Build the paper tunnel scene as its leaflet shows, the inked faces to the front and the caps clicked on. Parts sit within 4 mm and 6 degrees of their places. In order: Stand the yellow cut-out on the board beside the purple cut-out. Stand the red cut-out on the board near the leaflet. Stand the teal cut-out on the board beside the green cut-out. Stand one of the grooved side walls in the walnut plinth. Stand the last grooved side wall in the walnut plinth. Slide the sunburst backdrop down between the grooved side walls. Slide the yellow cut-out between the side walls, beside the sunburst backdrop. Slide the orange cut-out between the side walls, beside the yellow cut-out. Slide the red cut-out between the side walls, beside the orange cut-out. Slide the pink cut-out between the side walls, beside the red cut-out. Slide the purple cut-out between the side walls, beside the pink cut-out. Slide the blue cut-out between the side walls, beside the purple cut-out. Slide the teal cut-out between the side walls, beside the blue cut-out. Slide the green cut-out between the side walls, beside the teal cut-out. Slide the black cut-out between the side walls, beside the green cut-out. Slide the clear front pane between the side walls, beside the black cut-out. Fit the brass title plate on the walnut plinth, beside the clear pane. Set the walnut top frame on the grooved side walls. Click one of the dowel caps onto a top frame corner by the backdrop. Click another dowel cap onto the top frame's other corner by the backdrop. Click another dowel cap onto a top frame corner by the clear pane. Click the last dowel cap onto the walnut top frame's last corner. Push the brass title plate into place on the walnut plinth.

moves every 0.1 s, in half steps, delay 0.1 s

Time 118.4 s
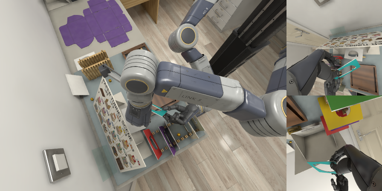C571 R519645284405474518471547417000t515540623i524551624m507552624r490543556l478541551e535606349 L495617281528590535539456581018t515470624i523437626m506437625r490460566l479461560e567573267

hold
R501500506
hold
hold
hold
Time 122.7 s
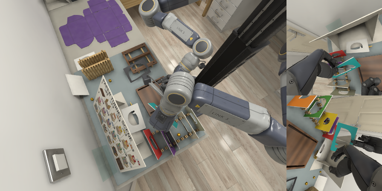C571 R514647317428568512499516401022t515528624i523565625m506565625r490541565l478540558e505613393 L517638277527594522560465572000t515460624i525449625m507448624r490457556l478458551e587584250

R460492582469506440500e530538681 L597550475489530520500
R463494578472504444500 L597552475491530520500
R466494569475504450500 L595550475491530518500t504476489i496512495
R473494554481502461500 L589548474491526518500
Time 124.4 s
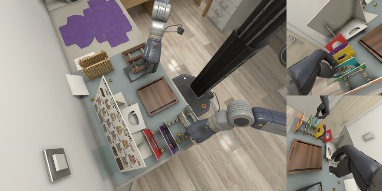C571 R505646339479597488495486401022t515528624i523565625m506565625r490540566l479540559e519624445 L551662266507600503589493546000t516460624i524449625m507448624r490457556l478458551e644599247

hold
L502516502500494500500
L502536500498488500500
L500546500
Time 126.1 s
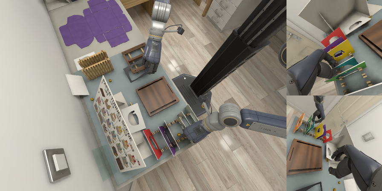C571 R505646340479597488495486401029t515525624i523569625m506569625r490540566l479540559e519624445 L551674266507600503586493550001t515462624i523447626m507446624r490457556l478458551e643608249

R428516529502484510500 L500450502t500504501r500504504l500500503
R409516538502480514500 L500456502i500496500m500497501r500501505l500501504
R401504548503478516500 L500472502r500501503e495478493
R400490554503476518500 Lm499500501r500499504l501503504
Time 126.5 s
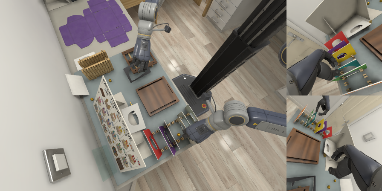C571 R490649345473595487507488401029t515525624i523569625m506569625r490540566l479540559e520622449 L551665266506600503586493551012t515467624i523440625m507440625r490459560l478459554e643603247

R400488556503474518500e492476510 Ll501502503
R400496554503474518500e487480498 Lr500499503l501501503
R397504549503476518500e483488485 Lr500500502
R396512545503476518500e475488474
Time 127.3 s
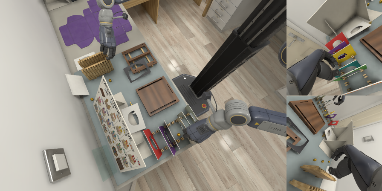C571 R444652365458588478542498409030t515525624i523569625m506569625r490540566l479540559e513615444 L551664266507600503586493551012t515467624i523440625m506440626r490459565l479461560e643601247

R458560491e481508449
R476546490
R491524495 L502498502
hold
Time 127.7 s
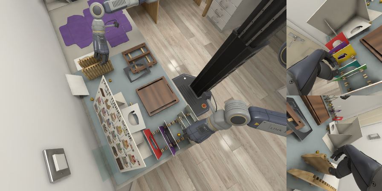C571 R433664364456587477546499411030t515524624i523569625m506569625r490540566l479540559e509616433 L551664265507600503586493551012t515467624i523440625m506440626r490460566l479461560e643601247

hold
hold
R493512497
R487524494502500500500
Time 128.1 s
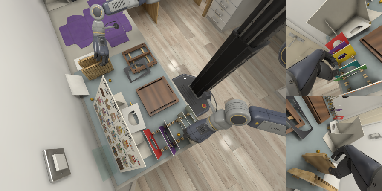C571 R433665364455586477546500411030t515524624i523569625m506569625r490540566l479540559e509616433 L551664266507600503586493551012t515467624i523440625m506440626r490460566l479461560e643601247

R486526492
R489522494
R491520495
R493518495
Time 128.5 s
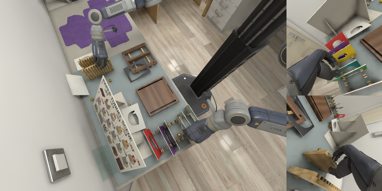C571 R430671363456587478546500411030t515524624i523569625m506569625r490540566l479540559e507616427 L551664265507600503586493551012t515467624i523440625m506440626r490460566l479461560e643601247

R498510498
hold
hold
R502498502
Rt500504500i500497500m500497500
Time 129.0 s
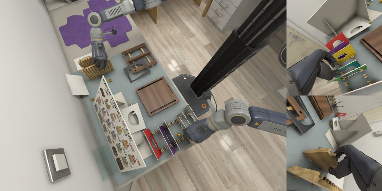C571 R429673362456587478546500411030t515524624i523569625m506569625r490540566l479540559e506617424 L551664266507600503586493551012t515467624i523440625m506440626r490460566l479461560e643601247

Rt500512500i500489500m500489500
Ri500489500
Rt501510498i500496499m500496499r500500499
Rt503525490i498489496m499490495r500500497l500500498
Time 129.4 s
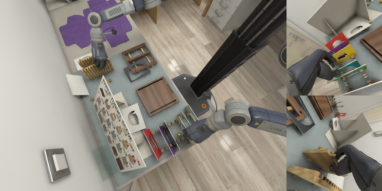C571 R429673362456587478546501411013t515533625i524561626m506561625r490540566l479540559e506616424 L551664266507600503586493551012t515467624i523440625m506440626r490460566l479461560e643601247

Rt505539479i497481492m499482490
Rt505540476i497478490m499479488r500500497l501500497
Rt505540477i496477490m499478488r500500497
Rl501501498
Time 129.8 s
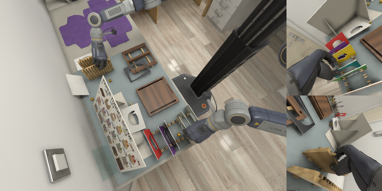C571 R429673362456587478546500411009t516536623i527560625m506561625r490540563l479540556e506616424 L551664266507600503586493551012t515467624i523440625m506440626r490460566l479461560e643601247

Ri493478490r500500497l500500498
Rt505538479i496479491m499479490l500500498
Rt506536480m500480490r500501497l500500498
Rr500501497l500501498
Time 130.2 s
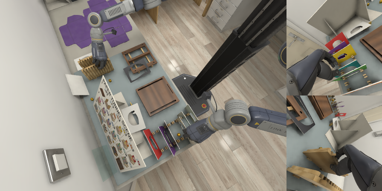C571 R429674362456587478546501411009t515536624i520561625m507561625r490540560l479540554e506616424 L551664266507600503586493551012t515467624i523440625m506440626r490460566l479461560e643601247

Rt504535481i498481492m497481490
R502496502t504534483i498482493m502482491r500501498l500501499
Rl500501499
Rt504536481i498481492m505481490r499501499
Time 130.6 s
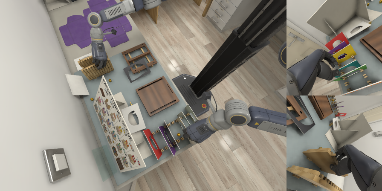C571 R429673362456587478546501411010t516536624i522560625m503560625r490542557l478541552e506616424 L551664266507600503586493551012t515467624i523440625m506440626r490460566l479461560e643601247

Rt502535482i498481492m501482490r499501499
Rt502533483i498483492m499483491
R502488502t501531485i498484493m496485492
R502470502t500529486i497486494m495486493r500501500
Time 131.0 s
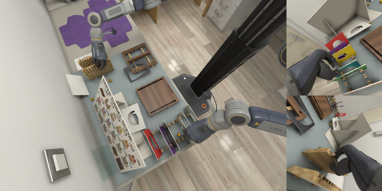C571 R429673362456587478546500411010t517535624i524560625m510560625r490542556l478542551e506616424 L551664266507600503586493551012t515467624i523440625m506440626r490460566l479461560e643601247

R502454502t501529487i498486495
R502448502t502530486i498485494m498485492
R504458499t502532485i498484494m498484492
R504478499
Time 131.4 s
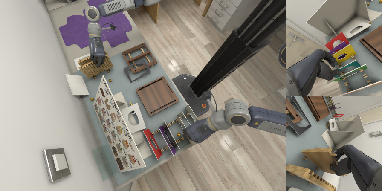C571 R428664362456587478546501411010t516535624i524560625m506560625r490543556l478542551e506614426 L551664266507600503586493551012t515467624i523440625m506440626r490460566l479461560e643601247

hold
hold
hold
hold
R529496493502500502500e510506523 L500490512505504505500
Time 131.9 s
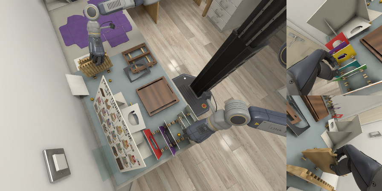C571 R429663362456587478546501411010t515535624i524560625m505560625r490543556l478542551e505613427 L551664266507600503586493551012t515467624i523440625m506440626r490460566l479461560e643601247

R560496483503500506500e523518551 L496480525510508508500
R591494474505500507500e533526559 L496470537515512514500
R608494467507500507500t502531485i497485494e534524555 L496466543517512515500
R617494461507500507500e530518545 L495468541517512515500
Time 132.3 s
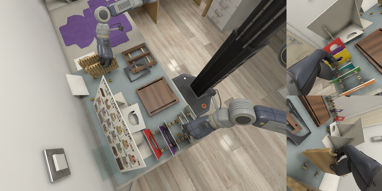C571 R442663357452586481545506411010t515535624i524560625m505560625r490543556l478542551e510617436 L549659272500599511590495544012t515467624i523440625m506440626r490460566l479461560e646601248

R621496460508500509500e525512536 L494472538517512515500
R623496458508498509500e519506527 L495476531514510512500
R623496460507498507500t502532484i497484493e511504514 L496482523510508508500
R623496460507500507500e505506503 L498490513505504505500
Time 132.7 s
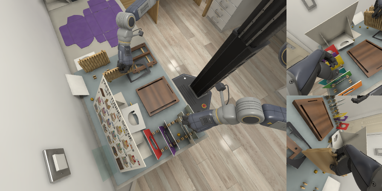C571 R468662349447584486545514412010t515535624i523560625m505560625r490543556l478542551e516620445 L548654280492597522593499536012t515467624i523440625m506440626r490460566l479461560e650601249

R623496460508500509500 L501496506
R621496460508500509500t503534483i498482493m500482491
R621496462507500507500t503535482m500482490
R615496463507500507500i498481492m501482490
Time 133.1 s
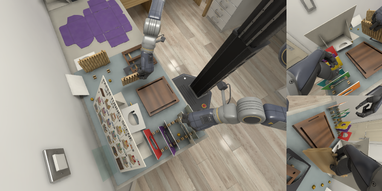C571 R494662340442581491544522413009t515535624i522560625m503560625r490543556l478542551e516622443 L547653281491597524594500535012t515467624i523440625m506440626r490460566l479461560e651601250

R606500467507500507500
R577512476505500505500t503536481m503482490
R547522488503500504500
R520518496
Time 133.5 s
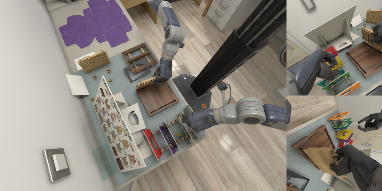C571 R513664333438578495543528414009t515535624i522561625m501559624r490543556l478542551e514627431 L547653281491597524593500535012t515467624i523440625m506440626r490460566l479461560e651601250

R506506501t502537480i498480491m504482490
hold
hold
Ri498482492m496484492
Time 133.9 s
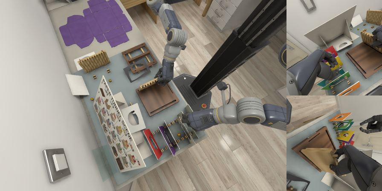C571 R514665333438578495543528414009t515535624i523559624m510559624r490543556l478542551e515629430 L547653281491597524593500535012t515467624i523440625m506440626r490460566l479461560e651601250

Rt501535482i498484494m495485493
R501500504t501533483i498485494m496485493
R499500504t502532484
Rt503531485i498485494
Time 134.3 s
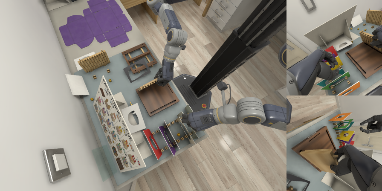C571 R514666333438578495543528414010t513535624i523559625m507561625r490543556l478542551e515629430 L547653281491597524593500535012t515467624i523440625m506440626r490460566l479461560e651601250

Ri498486494
Rt503530486
Ri497487495
R503502504496502503500t503529487m499485493
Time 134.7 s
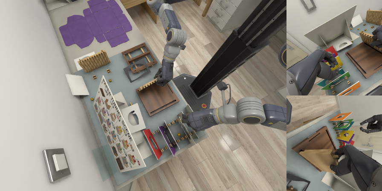C571 R514666333438578495543528414010t514535624i524559625m507560625r490543556l478542551e515629430 L547653281491597524593500535012t515467624i523440625m506440626r490460566l479461560e651601250

R503506506489506508500
R505508505487508508500t503530486i499486494
R505508503
R504508501
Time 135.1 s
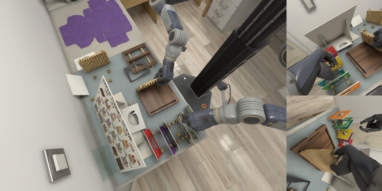C571 R514667333435575493538524411010t514535624i523559625m508560625r490543556l478542551e519632433 L547653281491597524593500535012t515467624i523440625m506440626r490460566l479461560e651601250

R506506501t503531485m497484492
R508502501
R508500501
R504500499499500496500t506533484i497486494m500482491
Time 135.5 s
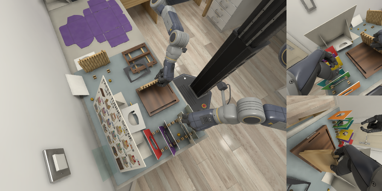C571 R515668333435575493538524411010t513535624i524559624m505561625r490543556l478542551e520633433 L547653281491597524593500535012t515467624i523440625m506440626r490460566l479461560e651601250

R498502500501500492500t507534483i497485494
R491502506498500490500
R490502514492500489500
R489500520486500490500t506532484i497486494m496483491
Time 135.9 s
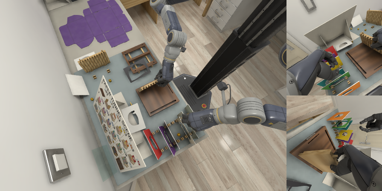C571 R515669333439579491540521411009t514535624i524559624m509560625r490543556l478542551e520632434 L547653281491597524593500535012t515467624i523440625m506440626r490460566l479461560e651601250

R488502522482500491500
R487504521482500493500t506531485i497487495
R487504521484500493500t508534483i497485494m499482490
R487506521484502491500t509536482i497484494m499480490
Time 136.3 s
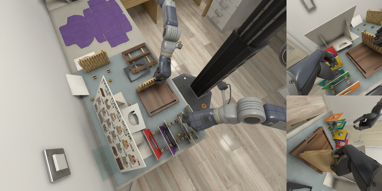C571 R513668336444581481541507409010t512535623i523559624m506561625r490543556l478542551e525632444 L548653281491597524593500535012t515467624i523440625m506440626r490460566l479461560e651601250

R486510523484502491500t509537480i498483493
R488516522487500494500t509537481
R493522516t509536481i498484493
R495526509t509534483i497485494
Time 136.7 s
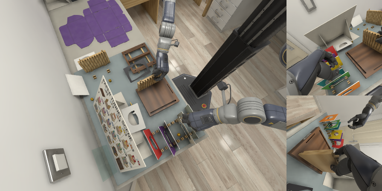C571 R511668339447580471541494409009t513535623i524559624m510560624r490543556l478542551e530628453 L548653281490597524593500535012t515467624i523440625m506440626r490460566l479461560e651601249

R497528505504502497500t507533483m496484492
R497530505t507533484
R495528507
hold
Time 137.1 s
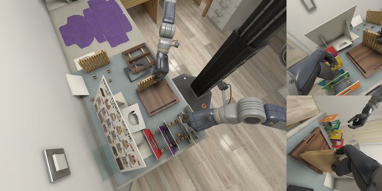C571 R512669339447580471540493409009t509537623i524559625m509562625r490543556l478542551e531629454 L548653281490597524593500535012t515467624i523440625m506440626r490460566l479461560e651601249

Rt510533484i497484493m496482492
hold
R495514505t511534483i497483493m498481491
R500496498505502503500t512536481i498482492m500480490
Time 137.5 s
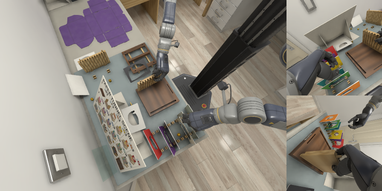C571 R512669340448580471540494409009t507537622i523560625m505562625r490543556l478542551e531629454 L548653281490597524593501535012t515467624i523440625m506440626r490460566l479461560e651601249

R503488493505502505500t512537480i498481492m499479490
R506488491505502507500
R511492492508502509500t510536481i496483492m497480490
R511494492510504508500t510534482i496484493
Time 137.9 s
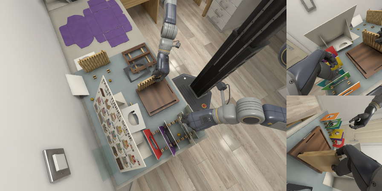C571 R512668338444579476539499408008t509537623i524559625m508562625r490543556l478542551e531632451 L547653281491597524594500535012t515467624i523440625m506440626r490460566l479461560e651601249

R507496495507504507500t510533484m497481491
R504498497
hold
hold
